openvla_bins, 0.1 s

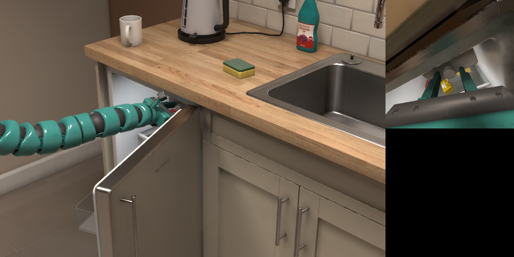R -51 -64 2166, 66 -13 74, 66 58 -48, 44. Camera 1691, -1 -89 -45

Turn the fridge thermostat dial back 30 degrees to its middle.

128 128 128 128 128 128 10
